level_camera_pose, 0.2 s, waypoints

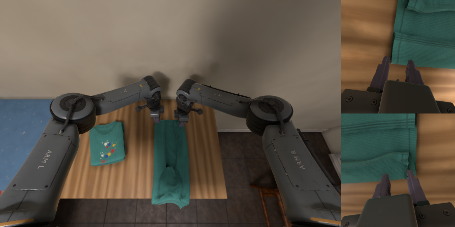R 60 749 281, -5 99 -12, -10 11 99, 34. L -78 751 305, 5 99 -13, -1 -13 -99, 34. Base. Head 0 66. Camera 816, 0 91 41, 100 0 0
R515687320495599488490511599034 L480688326505599487499487401034 B500500500 E500500

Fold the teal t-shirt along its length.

R515689326495599487499513599034 L480689327505599487499487401034
